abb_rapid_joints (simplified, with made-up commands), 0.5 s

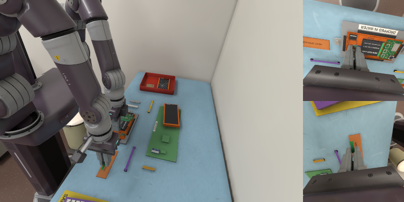R joints 2 8 33 121 1 17 -89, 329 -200 57, 1 1 -100, -100 7 -1, 9. L joints -41 16 33 104 1 26 34, 316 -36 55, -1 -1 -100, 11 99 -1, 9. Torso joints 653. Base. Camera 494 -506 540, -7 82 -57, 99 13 7
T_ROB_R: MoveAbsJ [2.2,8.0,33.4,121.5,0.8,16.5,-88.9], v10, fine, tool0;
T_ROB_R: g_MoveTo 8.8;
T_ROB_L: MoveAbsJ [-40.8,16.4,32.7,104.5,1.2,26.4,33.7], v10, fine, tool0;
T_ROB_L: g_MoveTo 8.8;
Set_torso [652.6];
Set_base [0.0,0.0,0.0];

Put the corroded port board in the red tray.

T_ROB_R: MoveAbsJ [-11.6,8.1,33.3,121.5,0.5,16.5,-74.8], v150, fine, tool0;
T_ROB_R: g_MoveTo 0.0;
T_ROB_L: MoveAbsJ [-19.9,7.1,34.6,114.3,0.8,24.2,-7.0], v300, fine, tool0;
T_ROB_L: g_MoveTo 0.0;
Set_base [-0.2,-0.2,0.0];
